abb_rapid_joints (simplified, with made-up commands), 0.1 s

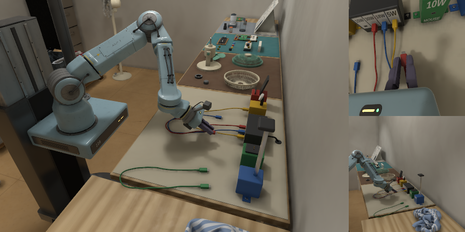R joints -54 63 -61 127 -12 -62 -97, 607 77 56, 80 7 -60, 8 -100 0, 13. Torso joints 468. Base. Camera 718 -631 608, -28 78 -56, 95 32 -2
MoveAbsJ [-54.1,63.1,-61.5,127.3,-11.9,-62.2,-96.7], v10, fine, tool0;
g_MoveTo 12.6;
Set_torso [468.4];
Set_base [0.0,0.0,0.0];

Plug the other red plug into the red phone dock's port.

MoveAbsJ [-60.3,61.6,-62.3,123.7,-15.7,-51.3,-94.8], v300, fine, tool0;
g_MoveTo 0.0;
Set_base [0.0,-0.2,0.0];
